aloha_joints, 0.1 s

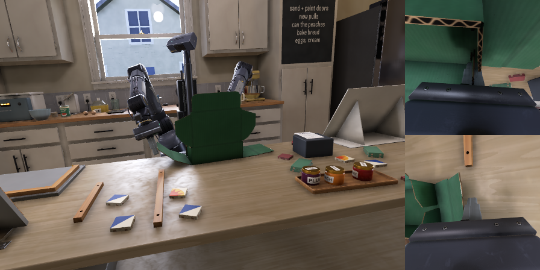R joints -6 17 -14 98 2 43 -9, 520 -248 879, 36 24 -90, 0 -97 -26, 0. L joints -10 27 11 106 -63 36 -118, 545 120 852, 54 1 -84, -1 100 0, 2. Torso joints 363. Base. Camera 1424 -220 1142, -96 19 -22, 21 98 -6
[-0.169, 0.474, 0.194, 1.845, -1.092, 0.635, -2.065, 0.02, -0.098, 0.299, -0.239, 1.715, 0.042, 0.758, -0.163, 0.00, 0.363, 0.000, 0.000, 0.000]

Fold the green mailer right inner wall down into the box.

[-0.189, 0.477, 0.172, 1.855, -1.144, 0.625, -2.017, 0.00, -0.076, 0.301, -0.220, 1.705, 0.088, 0.776, -0.191, 0.00, 0.362, 0.000, 0.000, 0.000]
